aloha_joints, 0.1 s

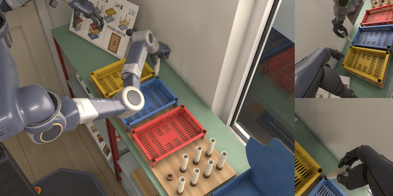R joints -5 67 -61 45 34 -61 34, 673 51 185, -1 0 -100, 97 22 -1, 13, tips 15 31 124, 24 59 125, 6 60 125, -10 43 56, -22 42 51. L joints 75 77 -70 103 93 -77 -19, 459 282 327, 0 0 -100, -73 68 0, 96, tips 15 12 123, 24 -105 124, 6 -106 125, -10 -40 66, -21 -39 60. Torso joints 673. Base. Camera 37 -785 1215, 36 52 -78, 82 -57 0
[1.313, 1.343, -1.216, 1.794, 1.623, -1.344, -0.329, 1.00, 0.015, 0.012, 0.123, 0.024, -0.105, 0.124, 0.006, -0.106, 0.125, -0.010, -0.040, 0.066, -0.021, -0.039, 0.060, -0.080, 1.176, -1.058, 0.780, 0.592, -1.063, 0.600, 0.14, 0.015, 0.031, 0.124, 0.024, 0.059, 0.125, 0.006, 0.060, 0.125, -0.010, 0.043, 0.056, -0.022, 0.042, 0.051, 0.673, 0.000, 0.000, 0.000]

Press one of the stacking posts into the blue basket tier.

[1.313, 1.343, -1.216, 1.794, 1.623, -1.344, -0.329, 1.00, 0.015, 0.012, 0.123, 0.024, -0.106, 0.124, 0.006, -0.106, 0.125, -0.010, -0.040, 0.066, -0.021, -0.039, 0.060, -0.078, 1.166, -1.060, 0.779, 0.583, -1.049, 0.603, 0.00, 0.017, 0.048, 0.118, 0.022, 0.051, 0.122, 0.005, 0.050, 0.120, -0.010, 0.043, 0.056, -0.022, 0.042, 0.050, 0.673, 0.000, 0.000, 0.000]
